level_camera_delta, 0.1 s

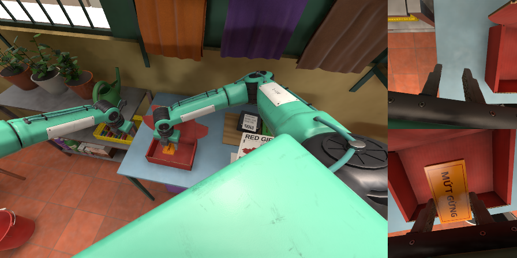R -116 666 374, 1 100 -1, 97 -2 -23, 54. L -328 647 437, 4 98 17, 92 3 -38, 35. Base. Head -30 54. Camera 790, 0 81 58, 100 0 0

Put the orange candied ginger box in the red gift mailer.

R467513521501500501490 L500500500 B500500500
